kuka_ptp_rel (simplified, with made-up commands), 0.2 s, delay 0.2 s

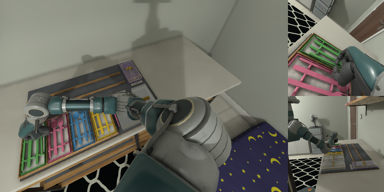R joints 43 14 -46 85 48 -68 -11, 576 75 49, 0 4 -100, 56 83 3, 0, tips 17 37 106, 20 53 108, 6 45 64, -10 42 58, -22 41 53. Torso joints 695. Base. Head -56 55. Camera 94 -61 610, 32 -47 -82, -83 -56 0

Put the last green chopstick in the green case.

PTP_REL {A1 -0.04, A2 -0.16, A3 -0.10, A4 -0.13, A5 -0.15, A6 0.12, A7 0.06}
